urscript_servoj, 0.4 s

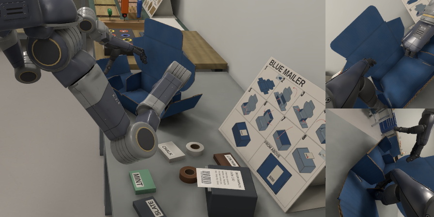R joints 48 42 -68 87 68 -61 -80, 554 -117 46, 51 5 -86, 2 100 7, 0, tips 14 39 124, 23 51 124, 7 51 124, -10 43 56, -22 41 51. L joints 25 36 -53 111 14 -87 24, 504 66 133, 15 -4 -99, -95 27 -16, 96, tips 15 32 112, 21 -125 112, 4 -125 113, -13 -125 109, -29 -119 90. Torso joints 552. Base. Camera -312 -978 649, 62 64 -45, 74 -67 7
servoj([0.8382, 0.7253, -1.1798, 1.5244, 1.1810, -1.0634, -1.3912]) # right
rq_move(255) # right
set_thumb([0.014, 0.039, 0.124]) # right
set_index([0.023, 0.051, 0.124]) # right
set_middle([0.007, 0.051, 0.124]) # right
set_ring([-0.010, 0.043, 0.056]) # right
set_little([-0.022, 0.041, 0.051]) # right
servoj([0.4309, 0.6224, -0.9314, 1.9426, 0.2451, -1.5215, 0.4261]) # left
rq_move(0) # left
set_thumb([0.015, 0.032, 0.112]) # left
set_index([0.021, -0.125, 0.112]) # left
set_middle([0.004, -0.125, 0.113]) # left
set_ring([-0.013, -0.125, 0.109]) # left
set_little([-0.029, -0.119, 0.090]) # left
set_torso([0.552])
set_base([0.000, 0.000, 0.0000])

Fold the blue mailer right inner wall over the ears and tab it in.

servoj([0.8330, 0.7257, -1.1807, 1.5063, 1.1844, -1.0640, -1.3958]) # right
set_thumb([0.022, 0.067, 0.110]) # right
set_index([0.020, 0.040, 0.119]) # right
set_middle([0.005, 0.035, 0.116]) # right
set_little([-0.021, 0.041, 0.052]) # right
servoj([0.2822, 0.5730, -0.9645, 1.9401, -0.1510, -1.7027, 0.8104]) # left
set_index([0.021, -0.124, 0.112]) # left
set_ring([-0.012, -0.125, 0.109]) # left
set_little([-0.029, -0.121, 0.088]) # left
set_base([0.000, 0.000, 0.0005])
